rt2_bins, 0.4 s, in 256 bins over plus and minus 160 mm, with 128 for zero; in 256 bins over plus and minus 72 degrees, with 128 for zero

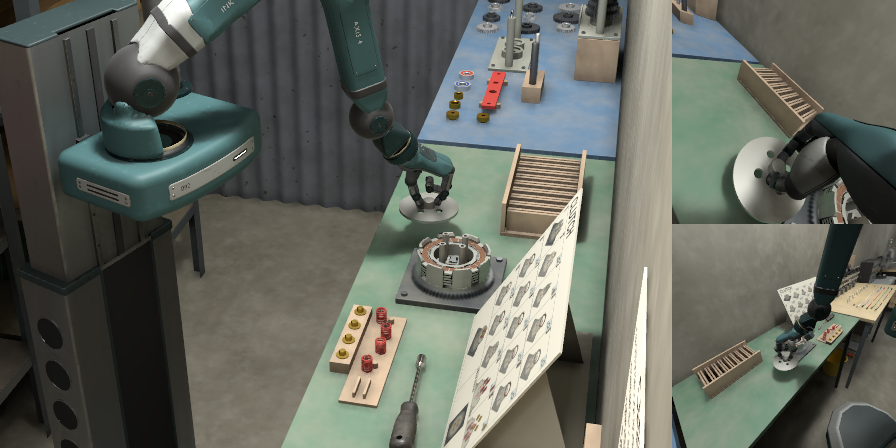R 329 425 79, -12 15 -98, 76 65 0, 8, tips 16 31 124, 16 63 125, 7 44 64. Base. Camera 1182 -1097 1041, -50 71 -50, 83 56 -2

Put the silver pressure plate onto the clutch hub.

0 177 80 172 127 128 111 255 129 131 127 129 125 127 128 128 127 128 128 128
